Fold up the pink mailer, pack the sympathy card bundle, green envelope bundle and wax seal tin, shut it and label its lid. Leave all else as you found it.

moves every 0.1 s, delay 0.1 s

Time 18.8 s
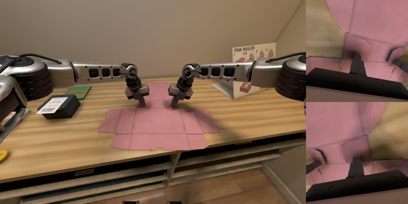C540 R527597358474596505597526500000e583524301 L487597358525597506597475500000e426526304 E500540

R505469476500500495500 L495469474500500504500
R514470463501500494500 L485470463500500505500
R522486456500500494500 L476486457500500506500
R531499456499500494500 L468499457500500506500
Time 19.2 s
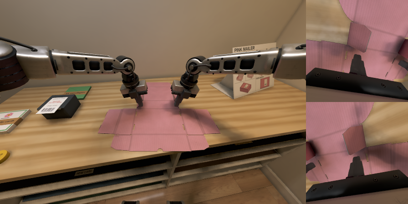C540 R531588346481598506598519500000e589515296 L483588346519598506598480500000e419518300 E500540

R536504458500500494500 L463504459499500506500
R538506459500500494500 L460506460499500506500
R538507460499500494500 L459506460499500506500
R538507460499500494500e533508468 L459506460499500506500e468494473
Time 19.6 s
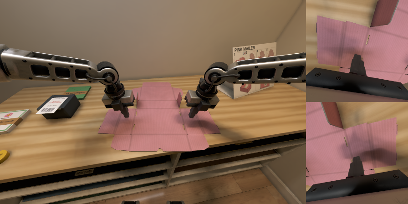C540 R546589328489599507599511500000e604511284 L467589328511599506599489500000e404513291 E500540

R537509460499500494500e533517466 L461509461500500506500e471496473
R530518462499500494500e526522472 L469518463500500506500e478505480
R521526468499500494500e517522481 L478526467499500506500e483517489
R511519481 L488519480e491515495
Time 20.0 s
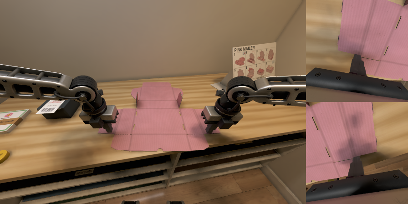C540 R561597310499600506600501500000e619520269 L452596310501600506600499500000e390514280 E500540

L496507493e498507499
Le500501500
hold
R499501500 L501500501
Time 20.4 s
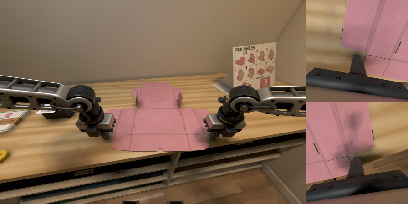C540 R562598308500600505600500500000e619521268 L451598308501600505600499500000e389516279 E500540

R495503500 L506502500
R490505500 L510505499
R490504500 L510504500
R491502500 L508502500
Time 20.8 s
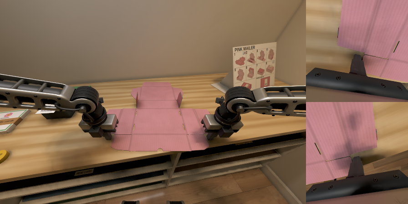C540 R559599309500600505600500500000e618521271 L453599308500600505600500500000e391516281 E500540

L507501500500500500500
L507501500
L506498500
L505495500500500498500
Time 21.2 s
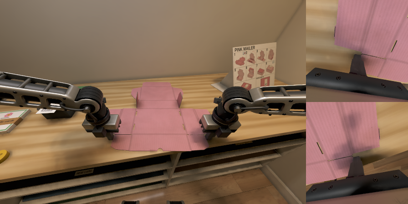C540 R558599309501600505600499500000e617520272 L455599309499600505600501501000e393516283 E500540

L506491500500501491500
L506489500500501483500
L507488500500500479500
L509487500500500479500
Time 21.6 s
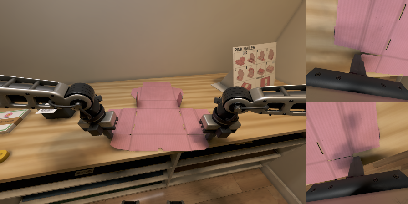C540 R558599309501600505600499500000e617520272 L456596308513599505599487500000e388517278 E500540

L513487500500501480500
L518488500500501481500
L529489500500500490500
L539491500500500500500e524485531
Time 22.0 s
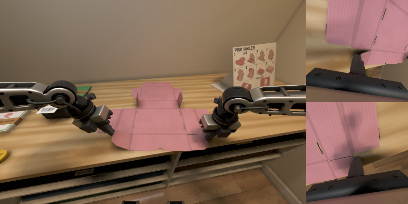C540 R558599309501600505600499500000e617520272 L461590309538592505592462500000e380522268 E500540

L544493500500500507500
L545500500500500508500
L541513500500500507500
L533523501500500505500
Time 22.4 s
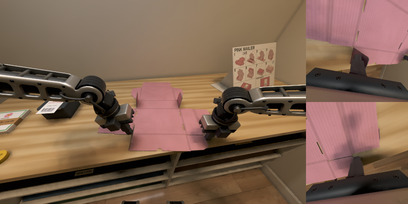C540 R558599309500600505600500500000e617520272 L479589308529596505596471500000e395515284 E500540

L520523500
L509518500
R497502500 L502510500
R495501500
